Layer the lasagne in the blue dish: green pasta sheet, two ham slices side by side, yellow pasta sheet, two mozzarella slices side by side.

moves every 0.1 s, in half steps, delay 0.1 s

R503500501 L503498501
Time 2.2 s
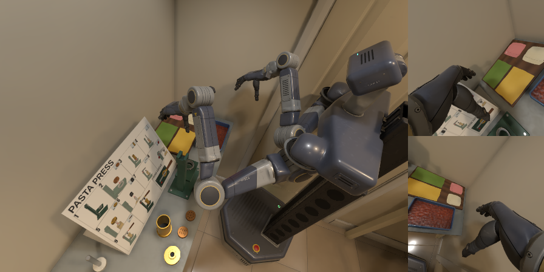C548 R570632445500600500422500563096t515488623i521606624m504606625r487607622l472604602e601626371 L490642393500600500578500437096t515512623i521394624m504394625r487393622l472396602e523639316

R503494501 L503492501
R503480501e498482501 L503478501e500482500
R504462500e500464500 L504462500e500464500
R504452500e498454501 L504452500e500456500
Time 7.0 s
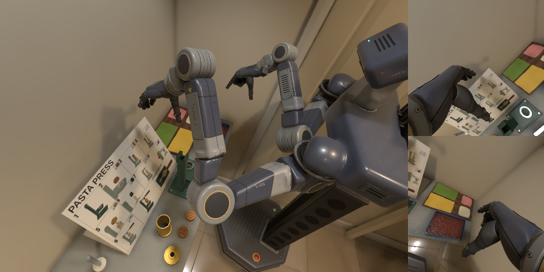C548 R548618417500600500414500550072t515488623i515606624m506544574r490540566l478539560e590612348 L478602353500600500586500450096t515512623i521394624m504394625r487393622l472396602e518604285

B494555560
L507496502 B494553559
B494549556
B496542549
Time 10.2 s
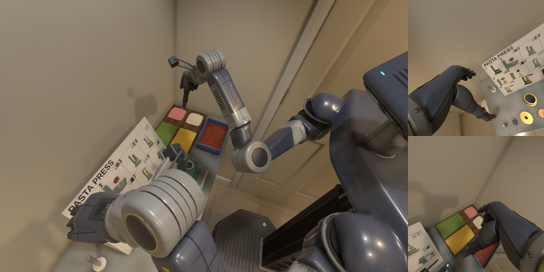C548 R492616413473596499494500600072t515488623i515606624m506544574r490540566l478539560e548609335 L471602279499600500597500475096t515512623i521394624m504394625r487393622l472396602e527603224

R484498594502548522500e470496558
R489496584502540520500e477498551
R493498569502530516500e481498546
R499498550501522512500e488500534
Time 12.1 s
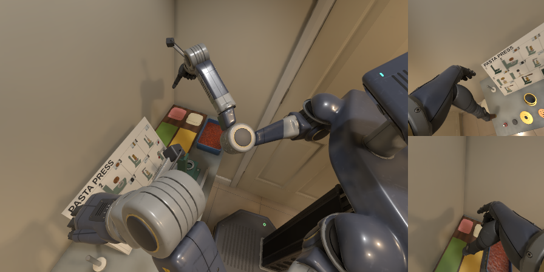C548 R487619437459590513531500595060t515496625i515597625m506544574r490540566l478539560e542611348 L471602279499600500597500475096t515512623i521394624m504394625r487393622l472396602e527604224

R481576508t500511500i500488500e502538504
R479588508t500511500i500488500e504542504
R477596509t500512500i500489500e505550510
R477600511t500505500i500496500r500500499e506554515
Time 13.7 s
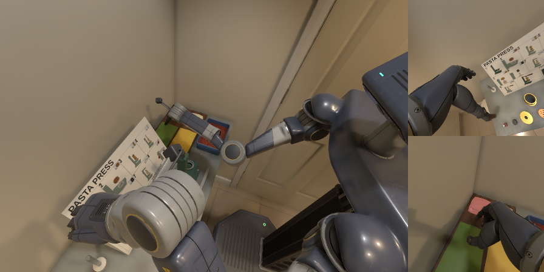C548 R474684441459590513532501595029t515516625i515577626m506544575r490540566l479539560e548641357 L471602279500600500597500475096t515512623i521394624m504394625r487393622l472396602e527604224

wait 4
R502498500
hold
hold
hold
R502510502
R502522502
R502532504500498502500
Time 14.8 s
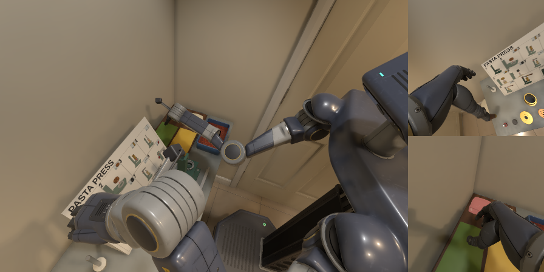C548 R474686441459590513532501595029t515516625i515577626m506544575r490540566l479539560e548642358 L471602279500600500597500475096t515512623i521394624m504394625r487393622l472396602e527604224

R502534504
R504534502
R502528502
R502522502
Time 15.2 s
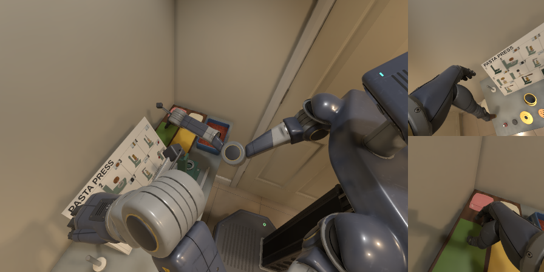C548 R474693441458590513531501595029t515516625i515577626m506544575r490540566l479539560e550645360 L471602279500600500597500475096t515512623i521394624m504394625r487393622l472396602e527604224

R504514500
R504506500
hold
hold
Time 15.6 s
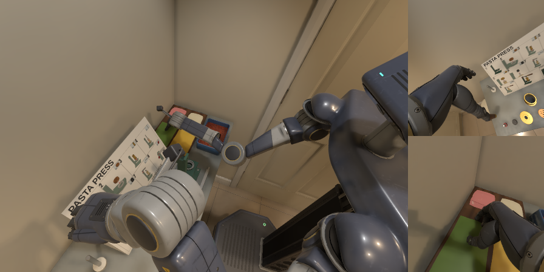C548 R474696441458590513531501595029t515516625i515577626m506544575r490540566l479539560e550646360 L471602279500600500597500475096t515512623i521394624m504394625r487393622l472396602e527604224

R502500502
R502502502
R502502500
hold
hold
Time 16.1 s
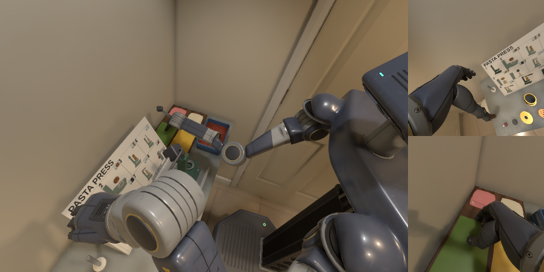C548 R474697441458590513531501595029t515516625i515577626m506544575r490540566l479539560e550646360 L471602279500600500597500475096t515512623i521394624m504394625r487393622l472396602e527604224

hold
R502500502
R502502502
hold
Rt500500499
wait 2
R502502496t500505500i500495500
R501504492500500500500t500512501i500488500
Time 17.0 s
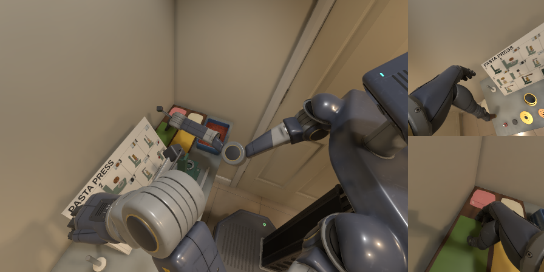C548 R474697441458590513531500595028t515517624i515577626m506544575r490540566l479539560e550646360 L471602279500600500597500475096t515512623i521394624m504394625r487393622l472396602e527604224

R499502490t500511500
R499502490t500511500i500486500
R499502492t499509500i500492500
Rt500505499i501493498m500500499r500500499l500500499
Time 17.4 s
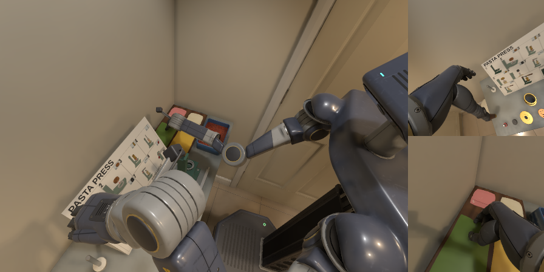C548 R474697439458590514531500595008t515530625i515564626m506544575r490540566l479539560e550646360 L471602279500600500597500475096t515512623i521394624m504394625r487393622l472396602e527604224

Rt501509497i502488496m500500497r500500497l500500497
Rt501509497i502489497
Rt500504499i500496499m500500497r500500497l501500497
Rt500501500i500499500m500500497r500500497l501500498
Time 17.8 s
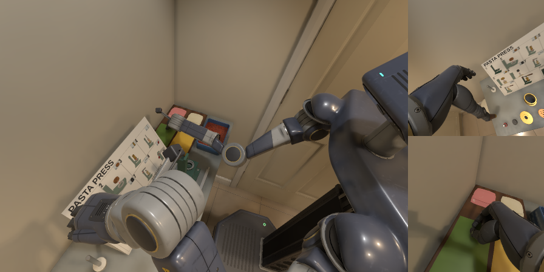C548 R473697439458590513531501595000t516539622i517553623m506544572r490540563l479539557e551646360 L471602279500600500597500475096t515512623i521394624m504394625r487393622l472396602e527604224

Rt499497502i499505502m500500503r500500503l500500503
Rt499499502i499502502
R502496500t499500502
Rt499502501i500498501
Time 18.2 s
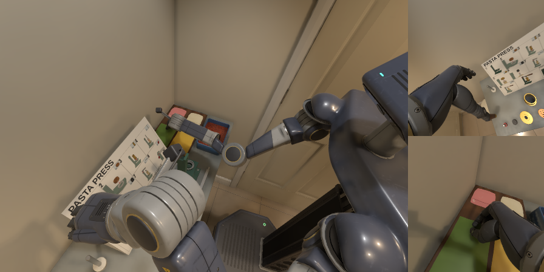C548 R473697439458590513531501595000t515538624i516555625m506544574r490540566l479539559e551646360 L471602279499600500597500475096t515512623i521394624m504394625r487393622l472396602e527604224

Rt499504500i500496500
Rt500505500i501495500
R502498502t500506500i501495499
R502492502t500506500i501494499
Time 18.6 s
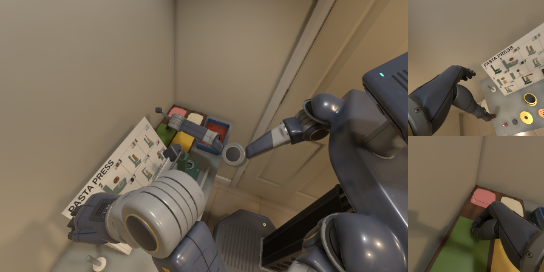C548 R473697439458590513531501595000t515541625i517553626m506544574r490540566l479539560e550646359 L471602279500600500597500475096t515512623i521394624m504394625r487393622l472396602e527604224

R502484502t500507499
R502472498t501506497i501493498m500500499l500500499e493486493
R502460496t501512496i502489496m500500497r500500497l500500497e491480487
R501448492l501500497
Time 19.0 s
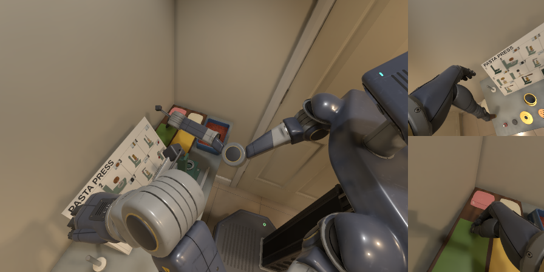C548 R473691438458590513531501595000t515541625i517551626m506544573r490540565l478539558e549644357 L471602279500600500597500475096t515512623i521394624m504394625r487393622l472396602e527604224

R499440490t501507497i501494498m500500497r500500497
R499444490t501504498i500496499m500500497r500501498l500501498
R499454490i500497499m500500499r500501499l500500499
R499470494t500505498i500495498
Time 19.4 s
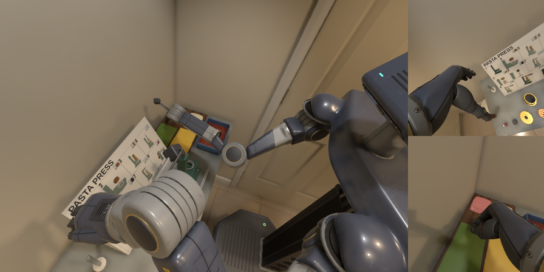C548 R472680436458590513531501595000t515541625i517552626m506544570r490541562l479540556e548640354 L471602279500600500597500475096t515512623i521394624m504394625r487393622l472396602e527604224

R502486498i501496499l500500501
Rt500503499i501500500m500500501r500500501l500500501
Ri500501500m500500502r500500502l500500502
Rt501505498i500498499
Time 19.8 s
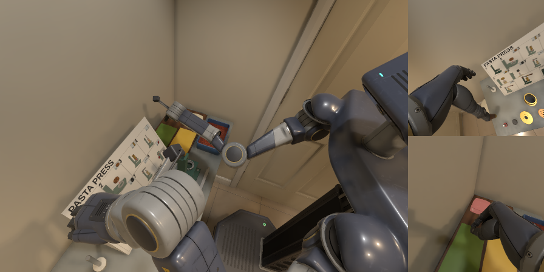C548 R472678435458590513531501595000t514540625i518551625m506544571r490541563l478540557e548639354 L471602279500600500597500475096t515512623i521394624m504394625r487393622l472396602e527604224

Rt501503499i499500500
Rt501502499i500502500m500500501r500500501l500500501
Rt500504499i500501500m500500501
R502500502t501507498i501497499m500499500r499500500l501500500
Rt500504499i500501500m500500499r500500499
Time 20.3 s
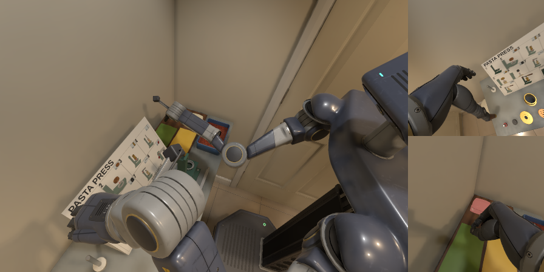C548 R472678435458590513531501595000t515539625i517550625m506543572r490541564l479540558e548639354 L471602279500600500597500475096t515512623i521394624m504394625r487393622l472396602e527604224

Rt500503499m499500500r500499500
Rm500500501r500500501l500500501
Ri500502500r500500501
R504504502t501502499i500503501r500500501
R504516504t500493500i498512502m500500501
R505528508t500481500i498522502r500500501l500499501
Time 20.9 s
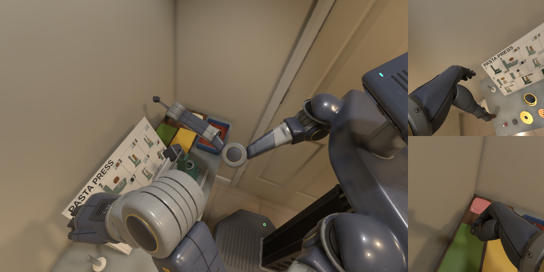C548 R472680436458590513531500595000t515538624i517553626m506543573r490540565l479540559e548640354 L471602279500600500597500475096t515512623i521394624m504394625r487393622l472396602e527604224

R505538510t500476500i498526500
R505544510e503512514
R505546510e504512516
R505546508t501498499i500504498e504514518
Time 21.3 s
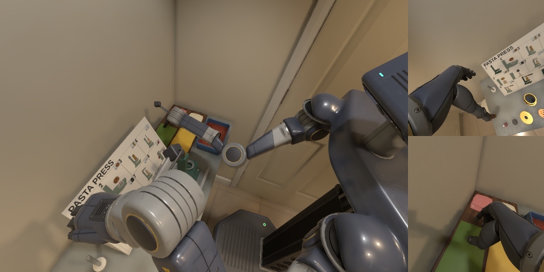C548 R473689438458590513531501595031t514515625i515578626m506543574r490540566l478539560e549643357 L471602279500600500597500474096t515512623i521394624m504394625r487393622l472396602e527604224

R505540506
R502532504
R502522502
R504514500t500500501i500499500
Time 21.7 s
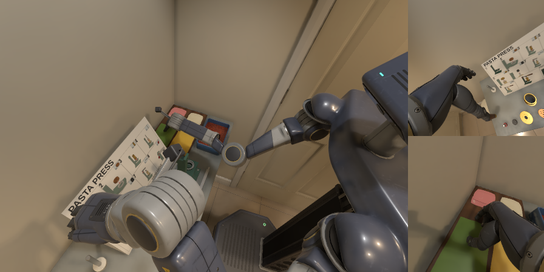C548 R473696438458590513531500595031t515515624i515579625m506543574r490540566l478539560e550645359 L471602279500600500597500475096t515512623i521394624m504394625r487393622l472396602e527604224

R502506500
hold
Rt499500500
Rt499500500
R502504498t499507500i499493500
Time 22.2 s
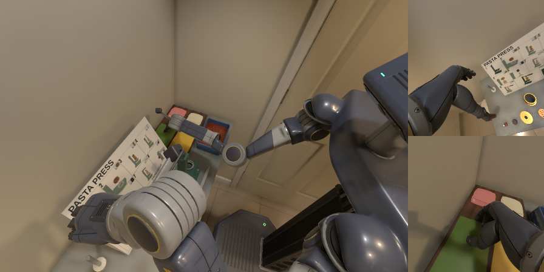C548 R473697438458590513531500595030t515515624i515578625m506543574r490540566l478539560e550646359 L471602279499600500597500475096t515512623i521394624m504394625r487393622l472396602e527604224

R499504494t500512500i500488500
R499504492t500512500i500488500
R499504490t500512500i501487500
R501504492t499511500i501488500
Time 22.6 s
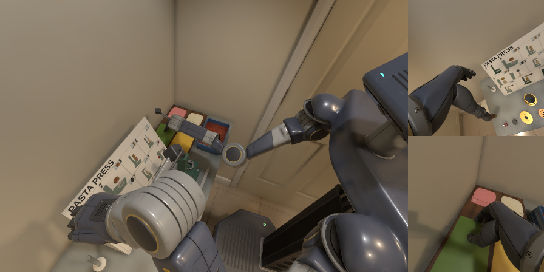C548 R473697437458590513531500595017t516524625i515570626m506543574r490540566l478539560e550646359 L471602279500600500597500475096t515512623i521394624m504394625r487393622l472396602e527604224

R501504494t499503499i500496499
Rt500509498i501492498m500500498r500500498l501501498
Rt499511497i501490497m500500497r500500497
Ri501491498m500500497r500500497l501500497
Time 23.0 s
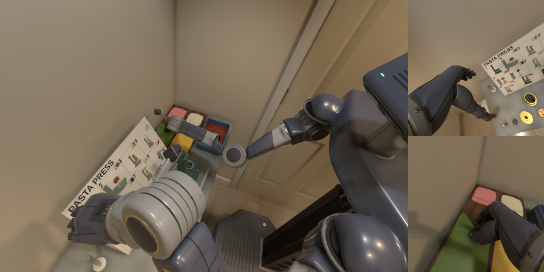C548 R472697436458590513531501595002t517533624i516558625m506544573r490540565l479539559e551646358 L471602279500600500597500475096t515512623i521394624m504394625r487393622l472396602e527604224

R504500502m500500497r500500497l501500497
Rm500500497r500500497
Rm500500497r500500497l500500498
Rt499505499m500500497r500500497l500500498
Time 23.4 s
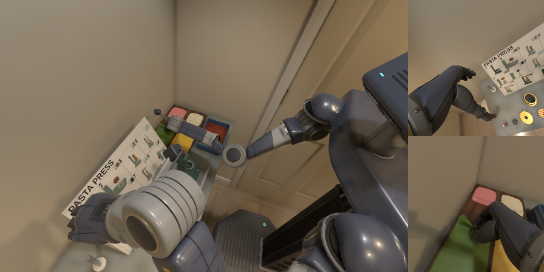C548 R472697436458590513531501595000t517537623i517554624m506544569r490540561l479539555e551646358 L471602279500600500597500475096t515512623i521394624m504394625r487393622l472396602e527604224

Rm500500497l500500498
Rm500500497r500501497l500501498
R502498502m500500497l500501498
Ri501496499m500501498
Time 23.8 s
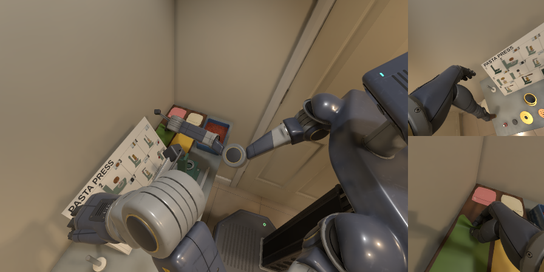C548 R472697436458590513531501595000t516538624i516554624m507544565r491541558l479540553e551646358 L471602279499600500597500475096t515512623i521394624m504394625r487393622l472396602e527604224

Rr499502499l500501499
R502496500t499503499i500497499l500501500
Rm500500501r499501501l500500501
R502488500t499502500i500499500m500499502r500500502
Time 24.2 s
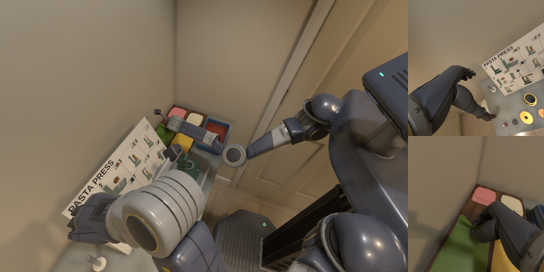C548 R472697436458590513531501595000t516538624i516554624m507545564r490542557l478541552e551646358 L471602279500600500597500475096t515512623i521394624m504394625r487393622l472396602e527604224

R502478500m500499503r500499502l501499502
R502466498i500498500r500499502
R502454496m500500502
R499444492t500503499i501496499r500500501l500500501e488474485
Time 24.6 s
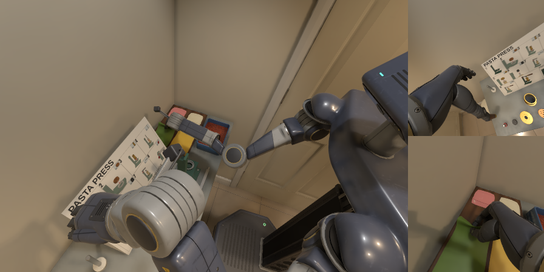C548 R472690435458590513531501595000t516538624i516555625m507544567r490541560l479540554e550644356 L471602279500600500597500475096t515512623i521394624m504394625r487393622l472396602e527604224

R499440488
R499448488
R499460492
R502478496
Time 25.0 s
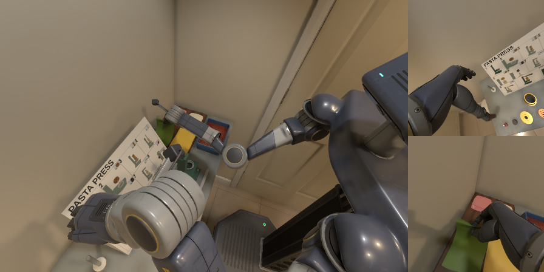C548 R471679433458590513531501595000t516538624i517554625m507544568r490542560l478540555e548639353 L471602279500600500597500475096t515512623i521394624m504394625r487393622l472396602e527604224

R502492500
hold
hold
hold
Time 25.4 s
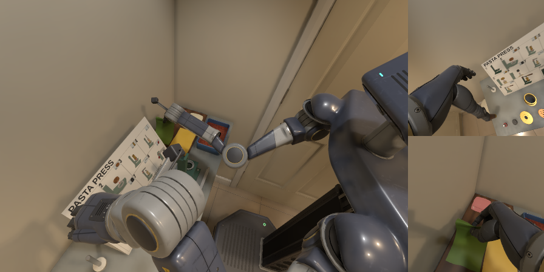C548 R471678433458590513531501595000t516538624i517554625m507544568r490542560l478540555e548639353 L471602279500600500597500475096t515512623i521394624m504394625r487393622l472396602e527604224

R508478497506500497500
R513454495512500497500
R517438492514500497500
R519430490515500494500e504488477
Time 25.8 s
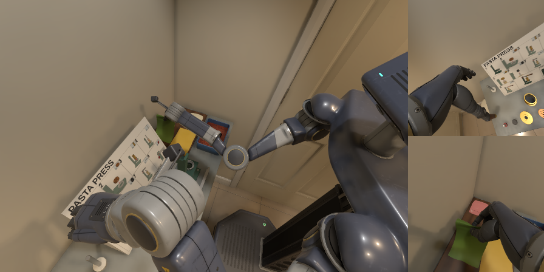C548 R473670432460590519531493595000t516538624i517554625m507544568r490542560l478540555e549639349 L471602279500600500597500475096t515512623i521394624m504394625r487393622l472396602e527604224

R527422487519500494500e507488469
R538420484521500492500
R556428478523502491500
R571444472525502491500
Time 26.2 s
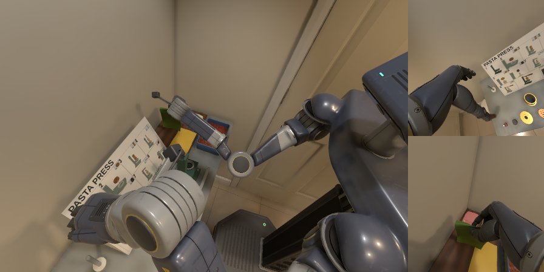C548 R482653428466588534531476592000t516538624i517554625m507544568r490542560l478540555e553639341 L471602279500600500597500475096t515512623i521394624m504394625r487393622l472396602e527604224

R583466469527500491500t500504499i500496499e559552453
R591484468529500491500t500505499i500495499e572562458
R593498468529500491500t500505498i501494498m500500499r500500499l501500499
R595504468527500491500t500507498i501493498m500500498r500501498
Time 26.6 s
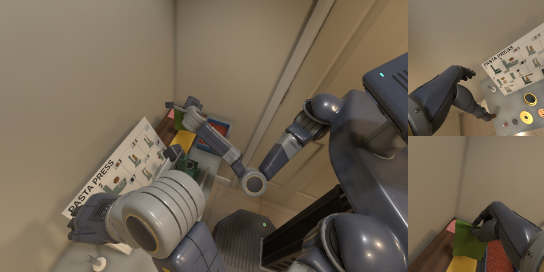C548 R501648421471580552528455585000t516538624i516554626m507544567r490541560l478540554e569652332 L471602279500600500597500475096t515512623i521394624m504394625r487393622l472396602e527604224

R593504468527502489500l500501498
R589504470527502489500m500501498e597564506
R582506473523502491500r500500499e592554514
R574506476521502492500e585548525
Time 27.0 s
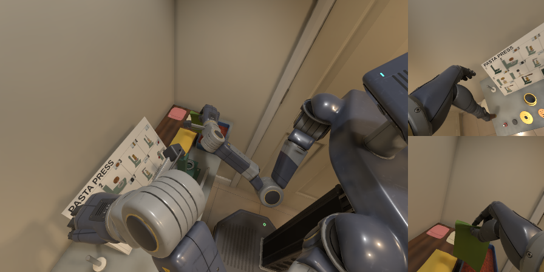C548 R520648415476570567525438574000t516538624i516554626m507545565r490542558l478541553e590667333 L471602279500600500597500474096t515512623i521394624m504394625r487393622l472396602e527604224

R562508481517500494500i501492497e574542532
R551510484513500495500
R537512490510502495500
R525510493
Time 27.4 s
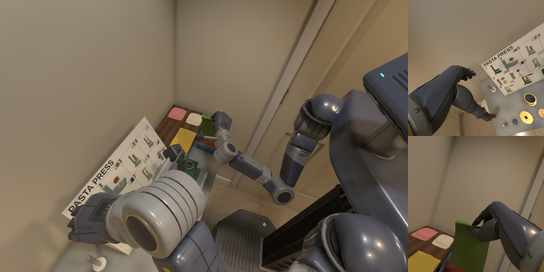C548 R531650411479563575522429566000t516538624i516554626m507545565r490542558l478541552e604675341 L471602279500600500597500474096t515512623i521394624m504394625r487393622l472396602e527604224

R516506498t500506498i501494498
R508502501500500500500t500504499i501496499m500499501r500500501l501500501
Rm500499502l501499501
Rr500499502l501499502
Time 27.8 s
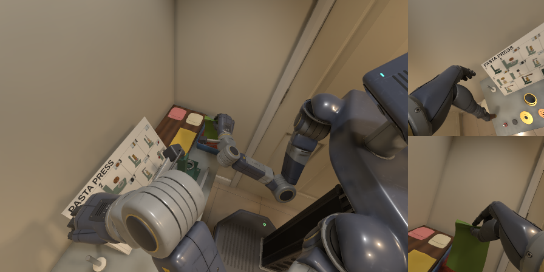C548 R533650411479563575522428566000t516538624i516555626m507544566r490542559l479541553e607676343 L471602279500600500597500475096t515512623i521394624m504394625r487393622l472396602e527604224

Rm500500502
hold
R502500500
hold
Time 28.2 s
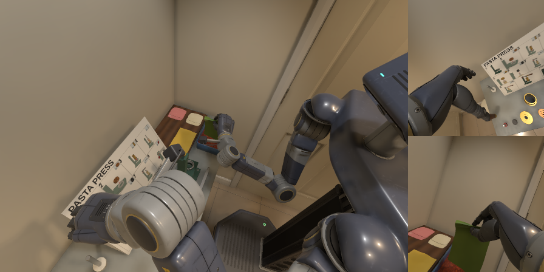C548 R533650411479563575522428566000t516538624i517555626m507544568r490541560l479540554e606676343 L471602279500600500597500475096t515512623i521394624m504394625r487393622l472396602e527604224

hold
R502500502
hold
hold
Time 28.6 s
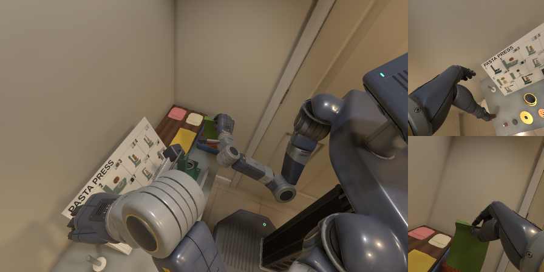C548 R533651410479563575522428566000t516538624i517555626m507544568r490541560l479540554e606676343 L471602279500600500597500475096t515512623i521394624m504394625r487393622l472396602e527604224

hold
hold
hold
hold
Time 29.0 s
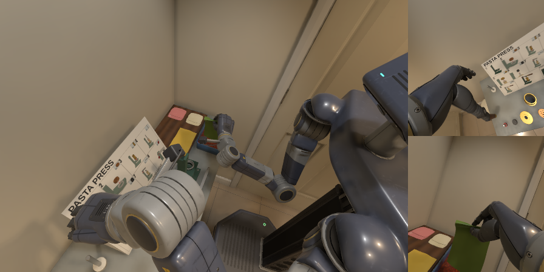C548 R533651410479563575522428566000t516538624i517555626m507544568r490541560l479540554e606676343 L471602279500600500597500475096t515512623i521394624m504394625r487393622l472396602e527604224

hold
hold
hold
hold
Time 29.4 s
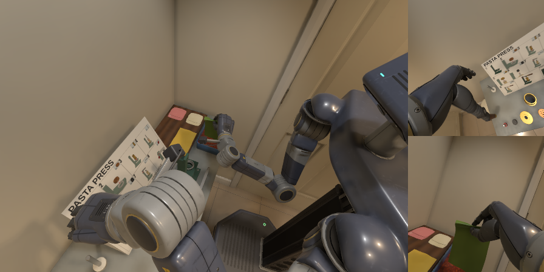C548 R533651410479563575522428566000t516538624i517555626m507544568r490541560l479540554e606676343 L471602279500600500597500475096t515512623i521394624m504394625r487393622l472396602e527604224

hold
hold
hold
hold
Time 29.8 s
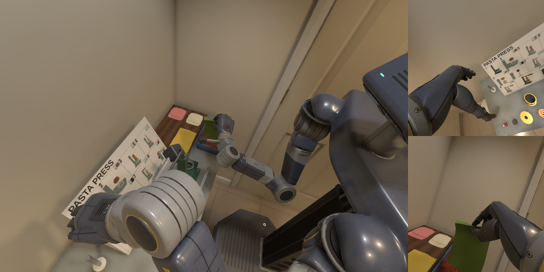C548 R533651410479563575522428566000t516538624i517555626m507544568r490541560l479540554e606676343 L471602279500600500597500475096t515512623i521394624m504394625r487393622l472396602e527604224

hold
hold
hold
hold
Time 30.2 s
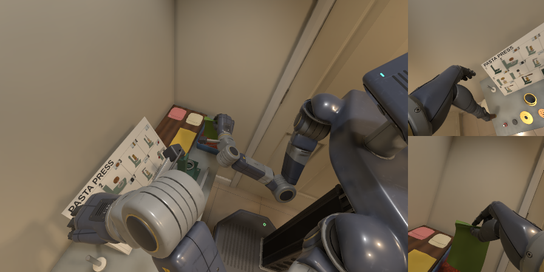C548 R533651410479563575522428566000t516538624i517555626m507544568r490541560l479540554e606676343 L471602279500600500597500475096t515512623i521394624m504394625r487393622l472396602e527604224

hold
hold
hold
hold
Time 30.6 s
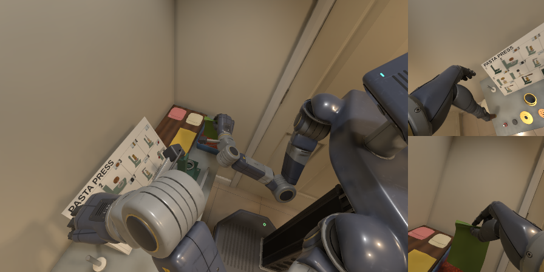C548 R533651410479563575522428566000t516538624i517555626m507544568r490541560l479540554e606676343 L471602279500600500597500475096t515512623i521394624m504394625r487393622l472396602e527604224

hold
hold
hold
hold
